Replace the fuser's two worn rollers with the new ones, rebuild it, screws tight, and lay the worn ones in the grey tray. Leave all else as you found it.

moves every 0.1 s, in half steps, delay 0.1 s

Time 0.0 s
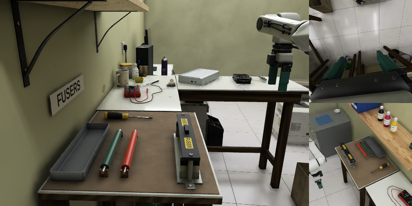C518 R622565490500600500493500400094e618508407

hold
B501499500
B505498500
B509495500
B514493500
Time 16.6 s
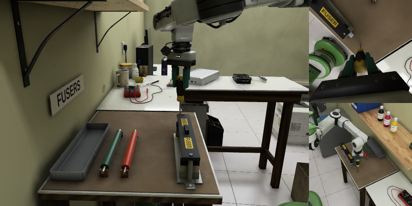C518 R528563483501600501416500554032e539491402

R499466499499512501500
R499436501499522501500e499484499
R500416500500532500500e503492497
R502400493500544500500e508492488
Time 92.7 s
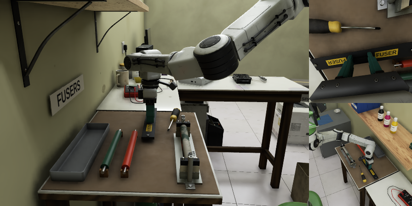C518 R500598486500600500496500400043e543526416

R501514499500500500511
hold
hold
hold
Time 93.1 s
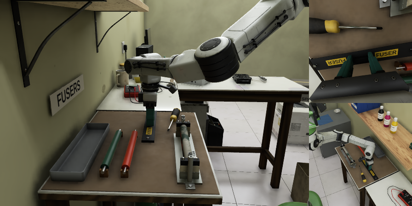C518 R500600486500600500496500400050e544527417

R500502500
hold
hold
R500496500e494492497
R500488500
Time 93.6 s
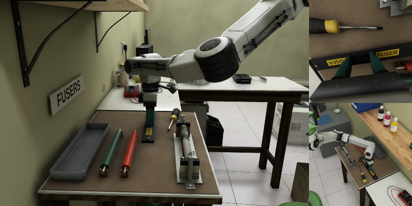C518 R500600486500600500496500400054e544527417

R500474500
R501462499500502500507
R503450497500508500500
R507440493500516500500
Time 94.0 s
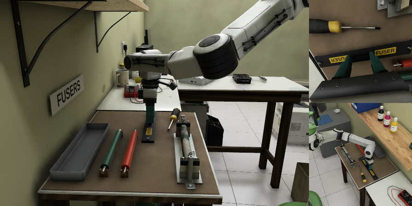C518 R500596485500600500495500400054e542525415

R519434482500532500500
R529438473500548500500e504456458
R535456465499556499500e510458455
R538472462499560499500e517466454
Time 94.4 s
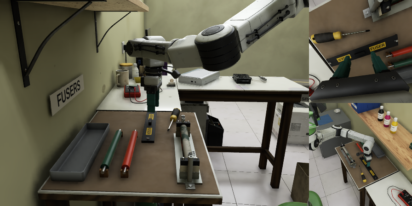C518 R503583482500600500474500404061e542518409

R541486462500560500500e524474456
R541494462500560500500e526476457
R540498461500560500500
R540500461499562499500
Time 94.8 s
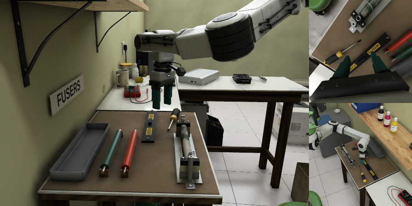C518 R511579474499600500436500424061e547511400

R540498461499562499500
R541500462500560500500
R543500461500560500500
R541502462500560500500e530464464
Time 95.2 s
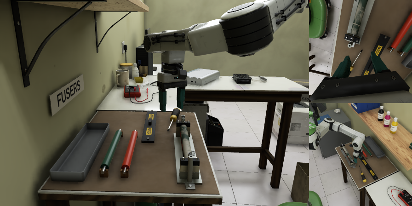C518 R520579466499600500409499459061e553507392

R537512463499558499500e527470470
R532526467499550499500
R521542481501532499500
R509550492
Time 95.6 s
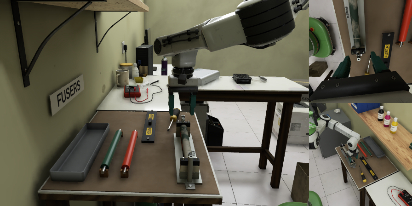C518 R528582458500600500400500499061e560502385

R501544499500502500500
R500528500500500500460
R500512500500500500460
R500506500500500500460
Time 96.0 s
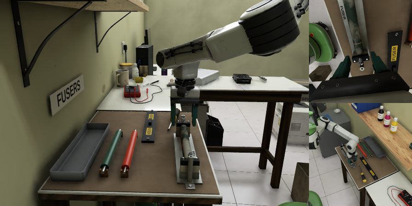C518 R529590457500600500400500505061e561506385

hold
R500500500500500500460
R500498500500500500490
R500498500500500500490
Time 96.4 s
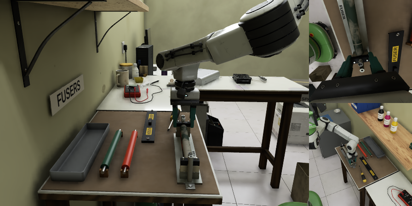C518 R529591457500600500400500505048e561507386

R500498500500500500490
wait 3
R501494501
R501488501
R500480500
R500474500
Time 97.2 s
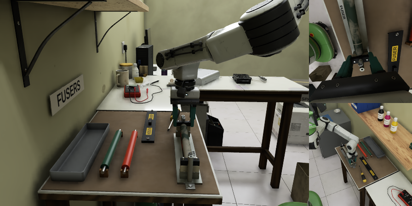C518 R529590457500600500400500505048e561506385

R500466500
R497464497
R483464488
R464468473
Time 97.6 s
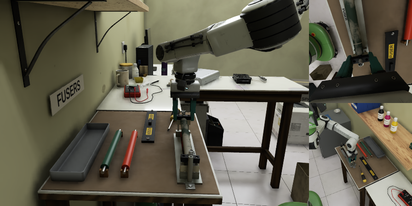C518 R529584457500600501400500505048e561503384

R434478452
R419494433
R413512417e494484500
R417528413490502501490
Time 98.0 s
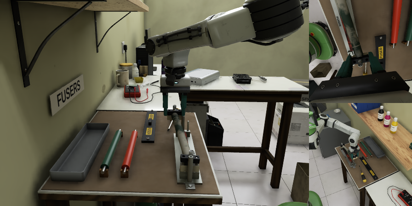C518 R518579453501600504400500504049e562499383

R440558430490502501490
R465580465496502501490
R485586487496502501490
R496576496
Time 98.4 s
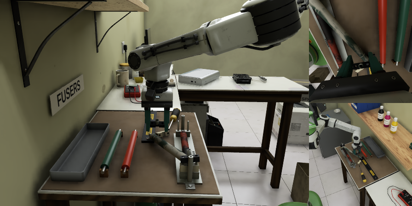C518 R505590439501600501400501504047e561503385

R499556499e497530514
R500556500500500500510e497524511
R501548499
hold
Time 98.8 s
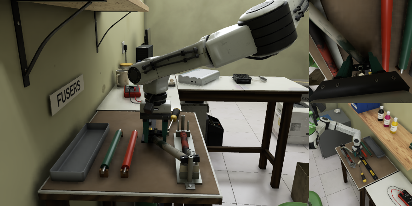C518 R504597439500600502400499503048e561507386

hold
hold
hold
hold
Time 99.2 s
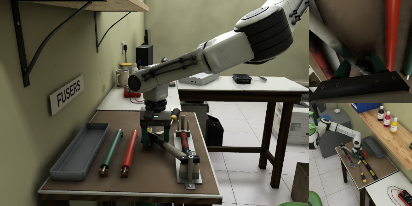C518 R504602439500600500400500504058e560510388

hold
hold
R500500500500500500500
hold
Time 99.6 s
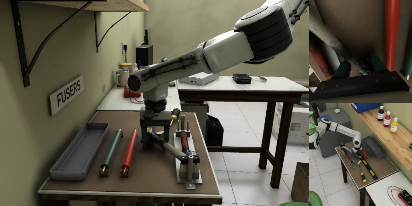C518 R504602439500600500400500504058e560509388

hold
hold
R500500500500500500504
hold
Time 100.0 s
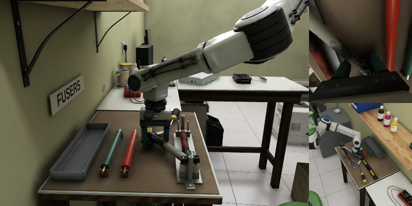C518 R504602439500600500400500504058e560510388

R501498499500500500508
hold
hold
R500498500
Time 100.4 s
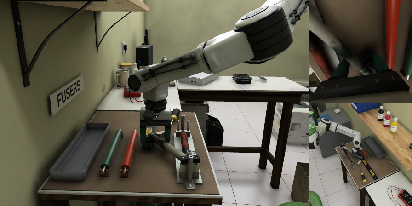C518 R504602439500600500400500504066e560509388

R500498500500500500504
hold
R500498500500500500504
hold
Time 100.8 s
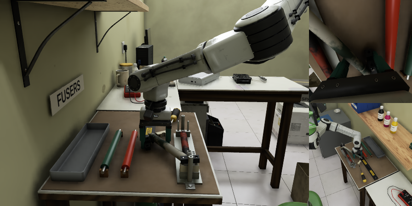C518 R504602439500600500400500504070e560509388

R500498500500500500504
hold
hold
hold
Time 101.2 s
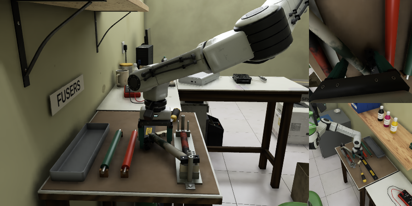C518 R504602439500600500400500504078e560509388

R501500501500500500504
hold
R500498500500500500504
hold
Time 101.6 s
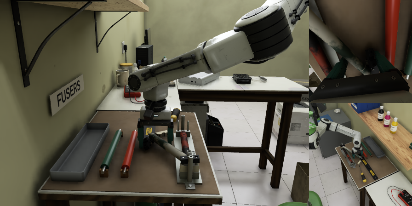C518 R504602439500600500400500504086e560509388

R500496500
R500494500
R500490500
R500486500
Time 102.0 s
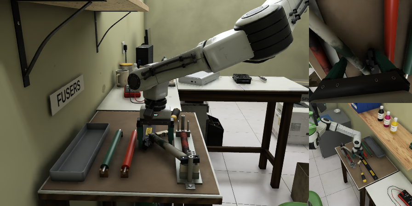C518 R504601439500600500400500504086e560509388

R500482500
R500476500
R500468500500500500484
R501456501
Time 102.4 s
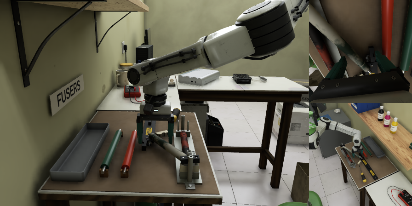C518 R504597439500600500400500504086e560507387

R501446501
R500438500
R501438499e498456489
R500450500e498462491
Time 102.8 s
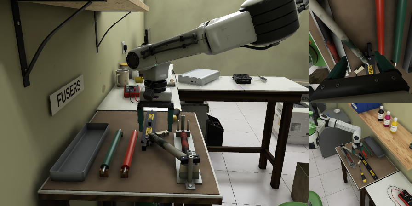C518 R504585439500600500400500504077e560501384

R500466500e499478496
R500482500e501496499
hold
hold
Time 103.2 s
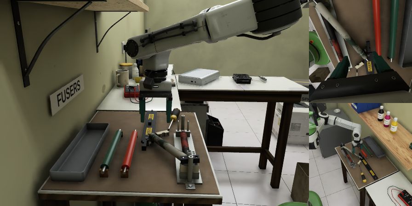C518 R504579439500600500400500504070e560496383

R502500496500500500491
R512496478
R524494453
R535494429
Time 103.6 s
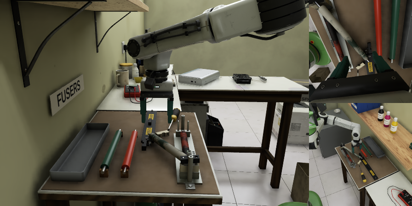C518 R506579436500600500400500504070e562496382

R543498414
R546498406e592506461
R548500404e595512467
R548500404e589500472
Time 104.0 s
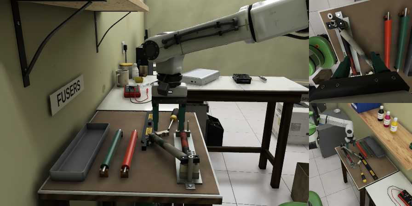C518 R515578418500600500400500504061e578495374

R547500407e582486476
R542500415
R535504429
R523514454
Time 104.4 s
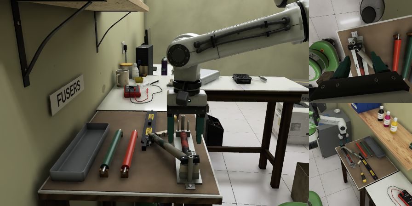C518 R524578399500600500400500504061e595494369

R512522478
R503518492
R500506497
hold
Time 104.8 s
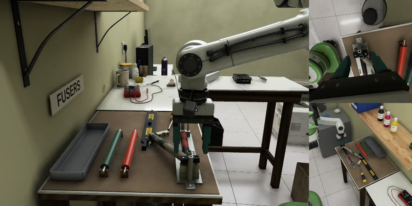C518 R526582394500600500400500504061e600496369

hold
hold
R500516500
R500530500
R501532501
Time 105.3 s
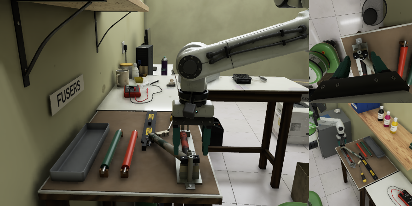C518 R526584394500600500400500504061e599496369

R501522501500500500460
R500512500500500500460
R500506500500500500460
hold
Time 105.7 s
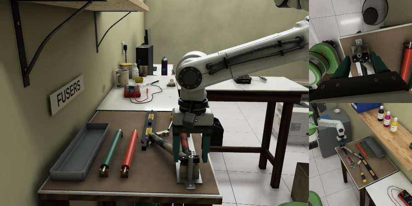C518 R526588394500600500400500504061e599500370

hold
R500500500500500500460
R500500500500500500490
R500502500500500500490
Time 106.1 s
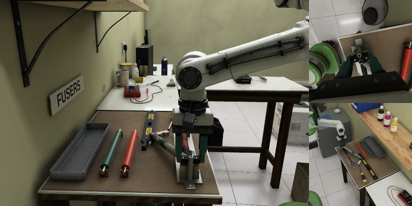C518 R526588394500600500400500504048e599500370

R500502500500500500490
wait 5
R500496500
R500490500
R500480500
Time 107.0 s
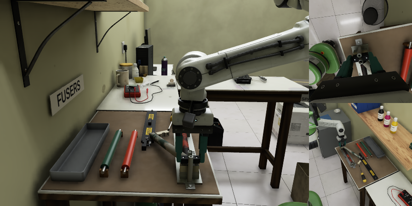C518 R526588394500600500400500504047e599500370

R501474501
R501478501
R497482500
R476480500
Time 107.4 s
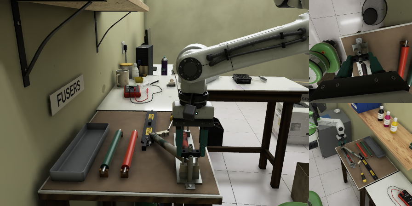C518 R526584394500600500400500504047e600497369

R450476502e455486504
R419484504e424492513
R402504503e411508522
R412540505
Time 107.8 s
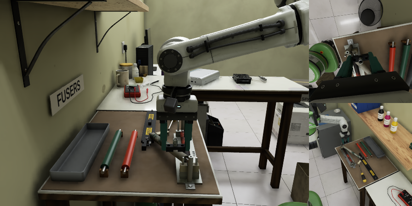C518 R514580395501600500400501504047e591496370

R436572505
R467584500
R489578500
R500560500
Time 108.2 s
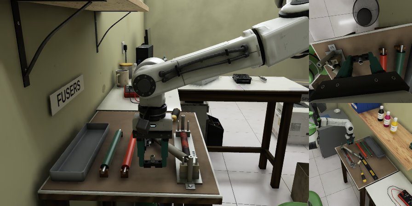C518 R502594395501600500400501504047e577504377

R501540501499500501511
R501518499
Re497496500
hold
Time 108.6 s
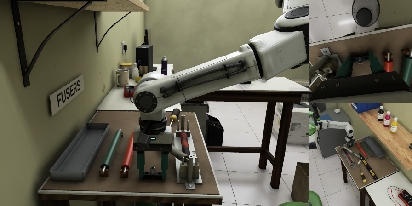C518 R502601395500600500400500504054e576510379

hold
hold
R500490500
R500478500
R500462500
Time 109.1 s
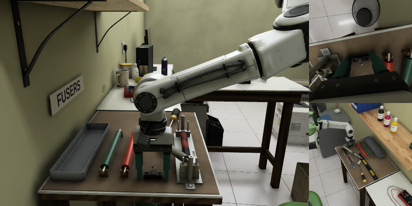C518 R502601395500600500400500504058e576509378

R503450503500500500482
R504444507500496500500
R508446520497490500500
R517460545496478498500e495470494
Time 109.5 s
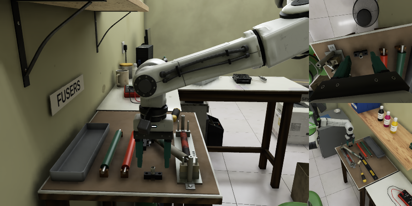C518 R503591396500600499400500503058e578504376

R527476568493466498500
R532490582492460497500
R532496585490460498500
R530498576492464497500
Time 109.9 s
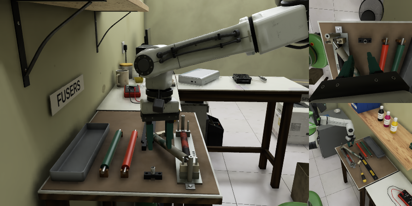C518 R507585408501600495402500482040e576500376

R526500563493470498500
R518506543496480498500
R512510527497488500500e486504508
R505508512499494499500
